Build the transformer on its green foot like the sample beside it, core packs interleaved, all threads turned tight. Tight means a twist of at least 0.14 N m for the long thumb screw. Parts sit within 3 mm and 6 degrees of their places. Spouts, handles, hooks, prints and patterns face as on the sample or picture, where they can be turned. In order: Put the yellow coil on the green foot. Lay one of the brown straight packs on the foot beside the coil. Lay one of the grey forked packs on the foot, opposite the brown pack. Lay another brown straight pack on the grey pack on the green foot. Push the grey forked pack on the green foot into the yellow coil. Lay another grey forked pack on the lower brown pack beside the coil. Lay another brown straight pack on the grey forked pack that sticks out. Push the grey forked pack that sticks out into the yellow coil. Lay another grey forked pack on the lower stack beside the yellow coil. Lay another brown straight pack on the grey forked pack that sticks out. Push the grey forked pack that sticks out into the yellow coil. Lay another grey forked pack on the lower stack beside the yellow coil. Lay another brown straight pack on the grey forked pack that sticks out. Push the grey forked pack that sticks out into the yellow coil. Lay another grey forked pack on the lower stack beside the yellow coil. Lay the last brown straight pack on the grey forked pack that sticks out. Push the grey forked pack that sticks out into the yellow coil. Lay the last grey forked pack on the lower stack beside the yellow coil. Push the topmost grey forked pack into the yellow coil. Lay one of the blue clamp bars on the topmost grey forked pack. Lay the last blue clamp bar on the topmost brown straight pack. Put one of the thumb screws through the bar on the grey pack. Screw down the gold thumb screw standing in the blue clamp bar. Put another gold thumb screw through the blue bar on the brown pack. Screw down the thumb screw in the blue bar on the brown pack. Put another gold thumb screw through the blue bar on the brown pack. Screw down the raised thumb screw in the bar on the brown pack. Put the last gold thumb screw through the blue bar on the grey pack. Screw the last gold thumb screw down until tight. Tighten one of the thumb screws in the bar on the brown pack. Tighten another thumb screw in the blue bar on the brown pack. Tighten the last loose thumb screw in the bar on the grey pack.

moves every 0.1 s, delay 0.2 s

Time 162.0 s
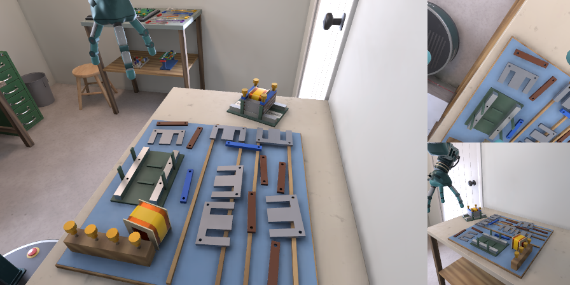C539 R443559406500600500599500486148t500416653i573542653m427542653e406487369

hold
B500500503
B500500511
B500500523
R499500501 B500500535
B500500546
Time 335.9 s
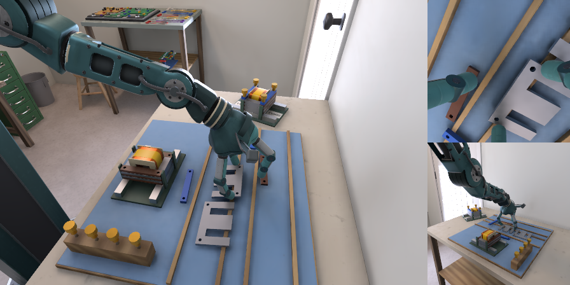C539 R515602346527596496405527516078t500470649i550529652m452528652e425519355

R500498500
R500495500t500499500
R501491500
R500489500
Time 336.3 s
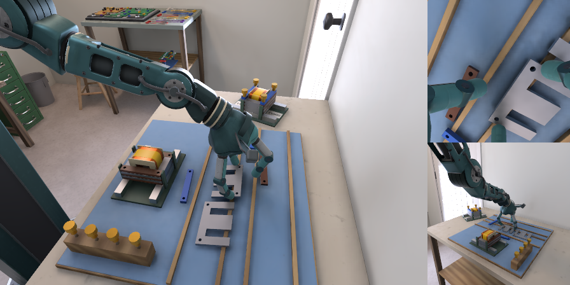C539 R515601347527596496405527516073t500477647i550529652m452528652e424519355

R500489500
R500490500
R500492500
hold
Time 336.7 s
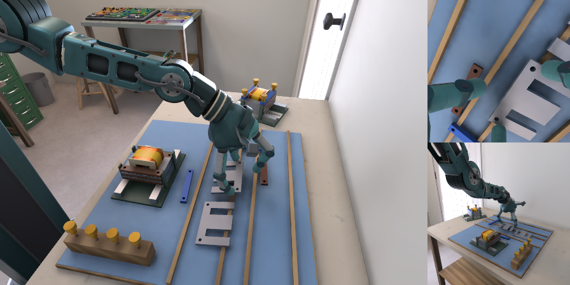C539 R515597346527596496405528516074t500477647i550529652m452528652e422521355

hold
hold
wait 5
R502499503500503501500
R503498507500506501500
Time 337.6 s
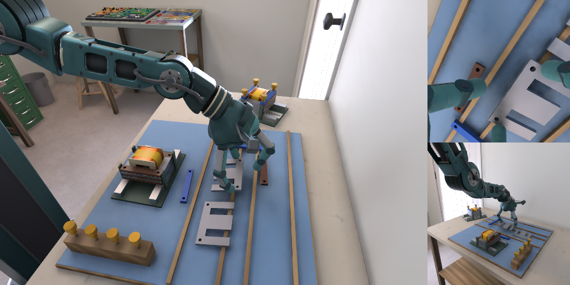C539 R515596346527596496405528516074t500476647i550529652m452528652e421521355

R505497510500512500500
R505497511500517499500
R506496512501522498500
R504496513502527497500
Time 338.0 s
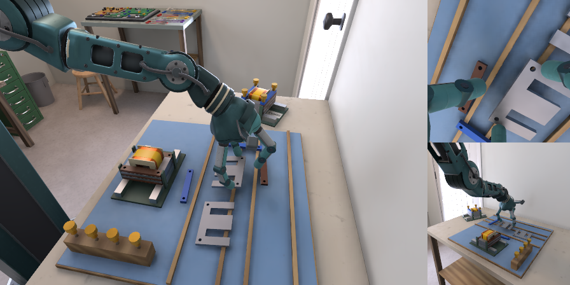C539 R516596349526596494407527524074t500476647i550529652m452528652e423520358

R495495515503534495500
R482495516505540494500
R473496516506544495500
R469496516508545496500
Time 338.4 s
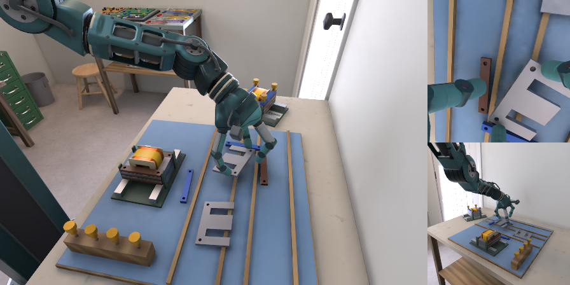C539 R517595353526596487419529552074t500476647i550529652m452528652e429516365

R468496515509544497500
R468497513511544497500
R471497512512544498500
R474497512513543499500
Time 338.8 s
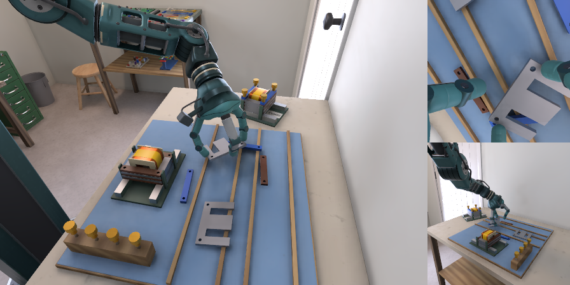C539 R506593359524595480467527590074t500476647i550529652m452528653e429514372

R477497512513543499500
R479498512514544499500
R483498511514544499500
R487498511514543499500
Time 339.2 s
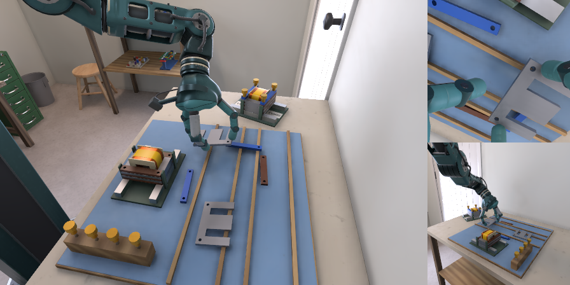C539 R495592364517597483527512596074t500476647i550529652m452528653e432512374

R491498511514543499500
R494498512514543499500
R498498512513543499500
R501498513512543499500
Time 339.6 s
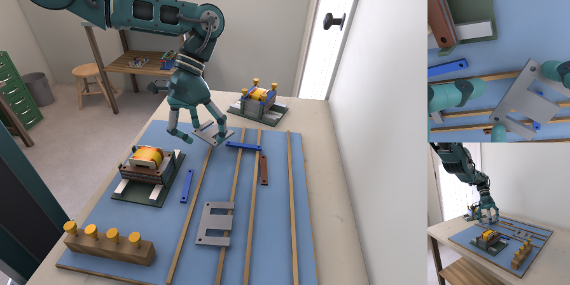C539 R488592370511599494582494557074t500476647i550529652m452528653e435509371

R503498513511544500500
R505499514511544501500
R507499514509544502500
R508499515508544503500
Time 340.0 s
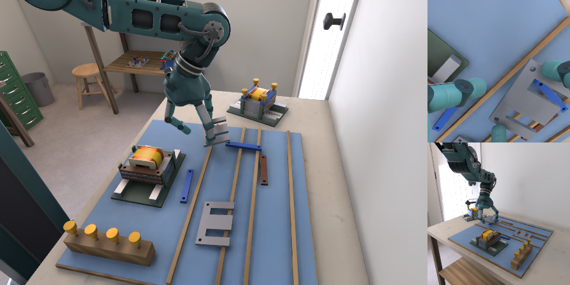C539 R488591376512599503599488497074t500476647i550529652m452528653e437509366

R507499516506543504500
R503500515505542505500
R490500510503538505500
R475501504501534506500
